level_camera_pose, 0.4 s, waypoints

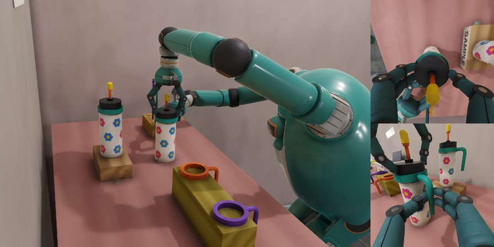R -63 404 1130, -42 11 -90, -91 1 42, 5, tips 0 -14 145, 12 7 146, -12 8 146. L -44 341 1056, -2 100 0, -96 -2 -27, 59, tips 0 39 145, 12 -37 147, -12 -38 147. Base. Camera 527, 2 34 94, 100 -5 0
R484601532458511410409501542005t500500500i500500500m500500500 L489585514498600500404498473059t500500500i500500500m500500500 B500500500

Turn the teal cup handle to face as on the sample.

R484601533458511410410501543000t500530482i500477488m500476487 L489585514499600500401499483044t500464488i500528493m500529493
